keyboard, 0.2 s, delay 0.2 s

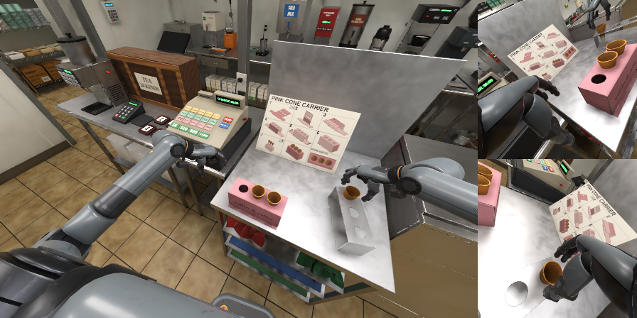R 423 511 345, 0 100 -1, -38 1 93, 64, tips 17 7 123, 27 87 125, 6 88 125, -13 40 67. L -103 517 452, 19 98 -2, -81 14 -57, 56, tips 17 3 123, 28 -95 125, 6 -44 75, -13 -41 66. Base. Camera 1530, 0 72 70, 100 0 0

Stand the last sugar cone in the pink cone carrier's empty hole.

R> f10 x9 thumb 0 6 0 index -1 -5 0 middle 0 -6 0 L> x1
